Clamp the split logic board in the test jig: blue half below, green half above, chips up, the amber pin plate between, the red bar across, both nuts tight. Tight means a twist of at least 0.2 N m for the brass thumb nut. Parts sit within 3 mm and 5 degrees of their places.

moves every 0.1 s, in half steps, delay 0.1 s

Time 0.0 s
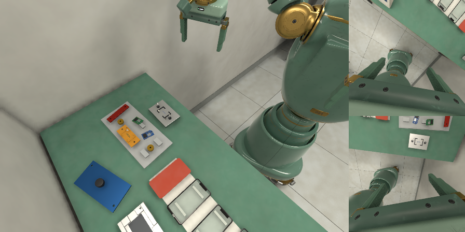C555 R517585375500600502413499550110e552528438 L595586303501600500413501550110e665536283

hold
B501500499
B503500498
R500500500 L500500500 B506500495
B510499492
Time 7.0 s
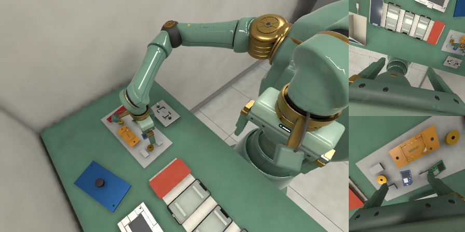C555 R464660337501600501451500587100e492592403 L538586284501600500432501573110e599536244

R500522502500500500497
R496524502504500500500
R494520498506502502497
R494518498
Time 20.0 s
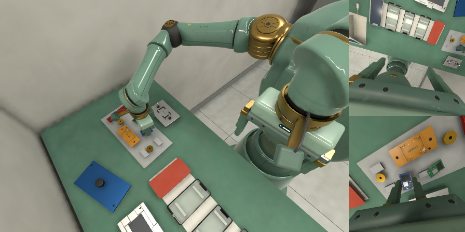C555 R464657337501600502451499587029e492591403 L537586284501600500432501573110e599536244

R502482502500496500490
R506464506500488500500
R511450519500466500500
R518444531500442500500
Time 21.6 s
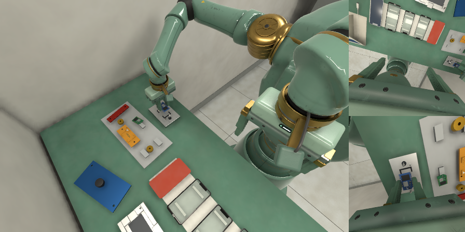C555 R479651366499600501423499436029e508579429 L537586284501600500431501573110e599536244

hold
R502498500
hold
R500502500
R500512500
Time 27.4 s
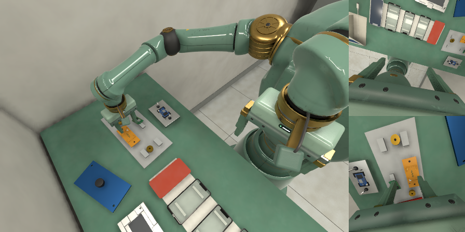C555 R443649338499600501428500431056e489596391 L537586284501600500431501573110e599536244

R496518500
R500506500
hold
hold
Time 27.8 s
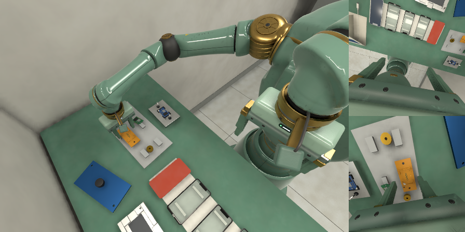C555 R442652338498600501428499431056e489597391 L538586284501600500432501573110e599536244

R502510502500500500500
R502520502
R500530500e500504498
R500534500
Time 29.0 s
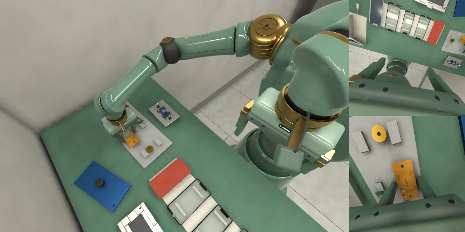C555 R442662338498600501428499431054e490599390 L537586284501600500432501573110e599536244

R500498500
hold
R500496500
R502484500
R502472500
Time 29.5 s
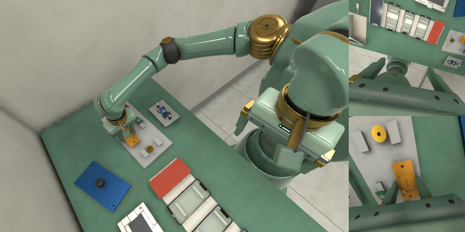C555 R442661338498600501428499431045e490599390 L537586284501600500432501573110e599536244

R500466500
R500470500
R502480500
R502492500
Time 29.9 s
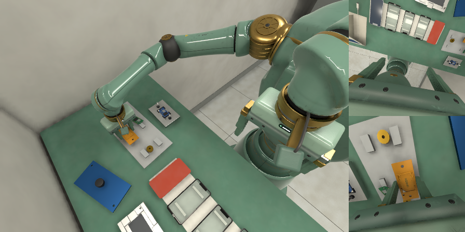C555 R442655338498600501428499431045e489597391 L537586284501600500432501573110e599536244

hold
hold
R504484502500506500500
R508468507500518500500
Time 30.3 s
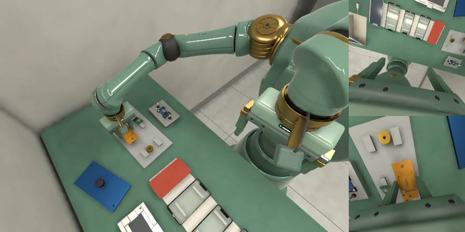C555 R442655338498600501428499431045e489596391 L537586284501600500432501573110e599536244

R517460513500542500500
R529462522500568500500
R534468526500584500500
R538476531500592498500
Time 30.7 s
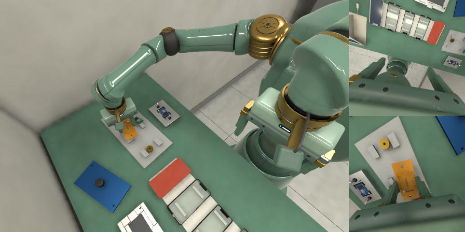C555 R447647341498600501407498463045e491591399 L537586284501600500432501573110e599536244

R540486531500596498500
R540490531500598498500
R540492531500598498500
R540496531500596498500
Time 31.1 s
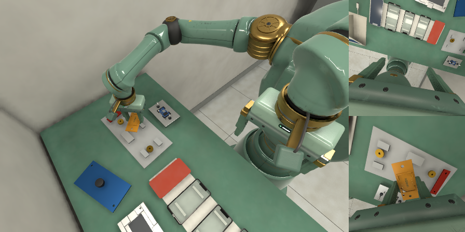C555 R456644346499600502405498533045e494588408 L537586284501600500431501573110e599536244

R538498531500596498500
R538500531500596498500
R540500531500596500500
R540500529500596500500
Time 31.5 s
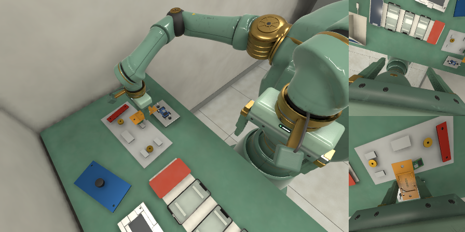C555 R464643351501600502450499587045e498585416 L537586284501600500432501573110e599536244

R540502529500596500500
R540506529498596498500
R538510531498596498500
R538512531500596500500
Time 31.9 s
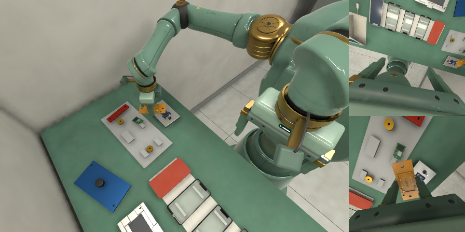C555 R472645357502600500520499598045e504582424 L537586284501600500432501573110e599536244

R534518528500588500500
R531524522500574500500
R521528515500550498500
R509526509500526500500
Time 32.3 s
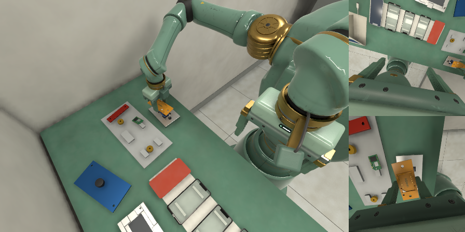C555 R477649362502600499572499569045e508580428 L538586284501600500431501573110e599536244

R504516504
hold
hold
hold
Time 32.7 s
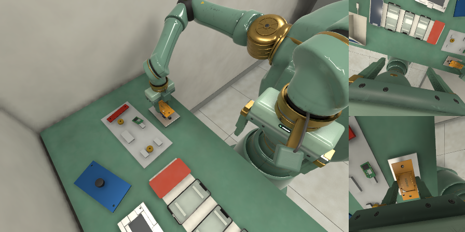C555 R478652363502600499577499564045e508580429 L538586284501600500432501573110e599536244

R502502498
R502504496
R502506496
R502506498500502500500
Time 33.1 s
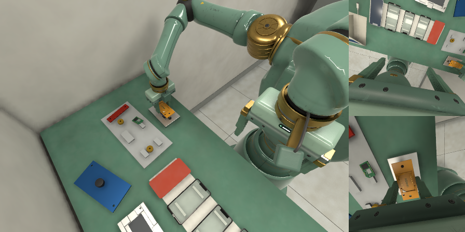C555 R478653362502600499576499564045e508580428 L538586284501600500432501573110e599536244

R502508500
R502508500
R500504500
R500500500
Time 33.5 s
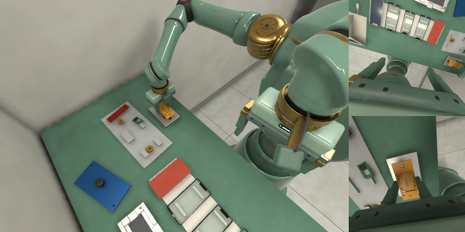C555 R478655362502600499577499564045e507581428 L537586284501600500432501573110e599536244

hold
hold
R500508500
R502518500
R502522500
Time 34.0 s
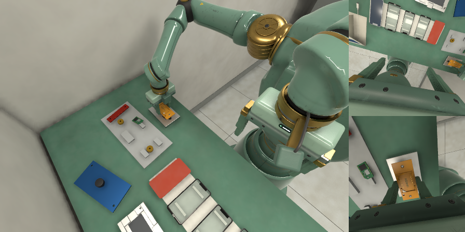C555 R478656362502600499577499564045e507581427 L538586284501600500431501573110e599536244

R502522500
R502514500
R502506500
R500502500
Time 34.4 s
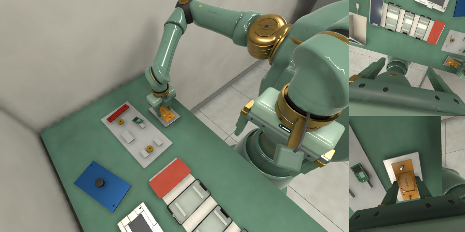C555 R478660362502600499577499564045e506582427 L537586284501600500432501573110e599536244

hold
hold
R500500500500500500514
R502500500500500500510
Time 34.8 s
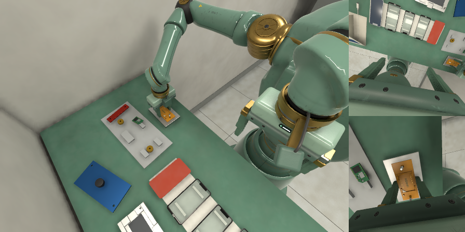C555 R478660362502600499577499564045e506582427 L538586284501600500432501573110e599536244

hold
hold
R500496500
R500480500
R500462502
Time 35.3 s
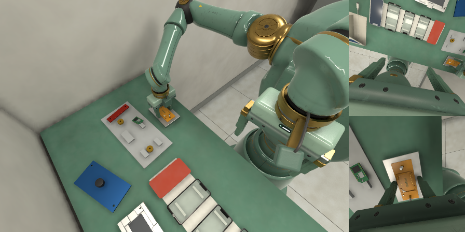C555 R478660362502600499577499564055e507582427 L538586284501600500431501573110e599536244

R500454500
R500458500
R502474500
hold
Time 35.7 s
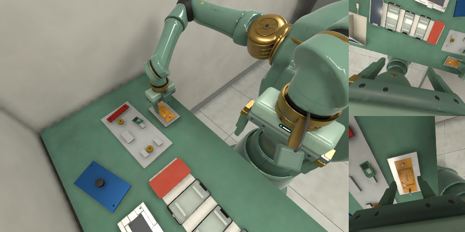C555 R478651362502600499577499564055e508580429 L538586284501600500431501573110e599536244

hold
R500500500
hold
hold
R496486500500498500485
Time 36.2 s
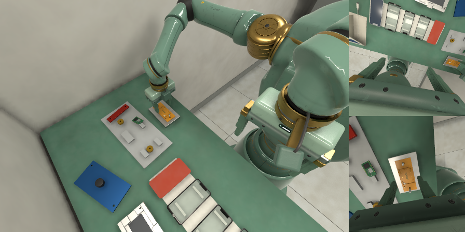C555 R478651362502600499577499564055e508580428 L538586284501600500432501573110e599536244

R488472495
R461464487500492500500
R431468479500486500500
R408482472500482500500
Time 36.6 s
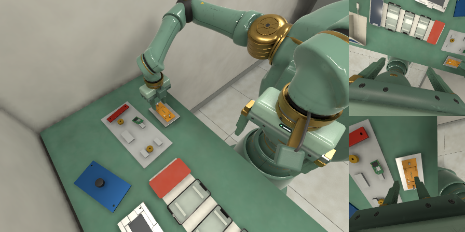C555 R470644360502600499573499568040e505581425 L538586284501600500432501573110e599536244

R398500469500480500500e454518439
R410522472500482502500e460518439
R429536477500486502500
R463544489500492502500
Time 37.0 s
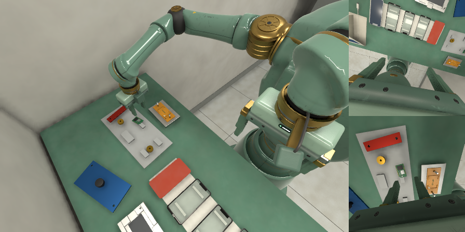C555 R451648354503600500564498577040e496586412 L538586284501600500431501573110e599536244

R486534497
R498518502
hold
R500500500
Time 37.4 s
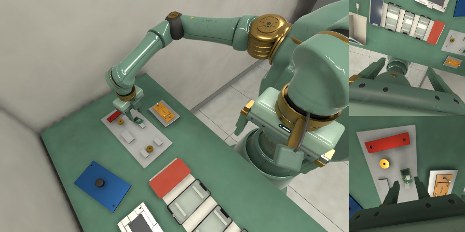C555 R450653353502600499563499578040e495588411 L538586284501600500432501573110e599536244

hold
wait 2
R500508500494500494500
R500518502487498487500
R500528502483498485500
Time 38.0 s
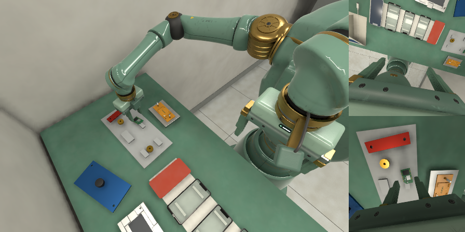C555 R449654353505600496563499578040e495588411 L538586284501600500432501573110e599536244

R500532502483500485500
R502530500489500489500
R504522498
R504514498
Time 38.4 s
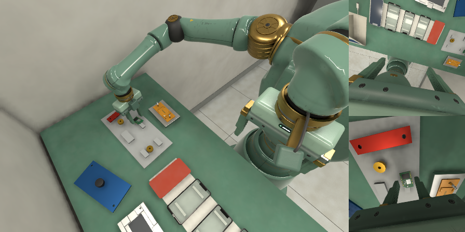C555 R449661354515598487562501578040e495591410 L537586284501600500432501573110e599536244

R502508498
hold
hold
R500500502500500500497
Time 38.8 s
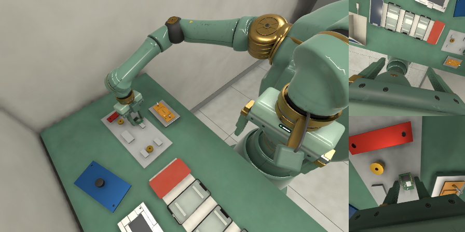C555 R450662353514598487562501578040e495591409 L537586284501600500431501573110e599536244

hold
R502498500500500500497
hold
R500498500500500500497
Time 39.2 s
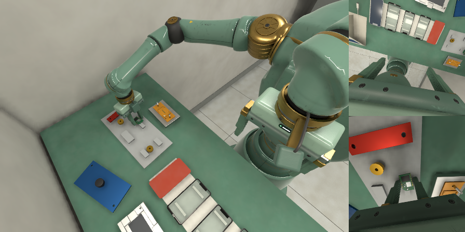C555 R450662353515598487562501578034e495591409 L537586284501600500432501573110e599536244

hold
R502500500500500500497
hold
R502498500
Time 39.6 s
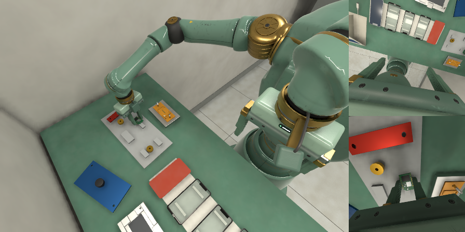C555 R450662353515598487562501578030e495591409 L537586284501600500432501573110e599536244

R500494500502500502500
R500488502504500504500
R500482502507500509500
R498476504513500513500
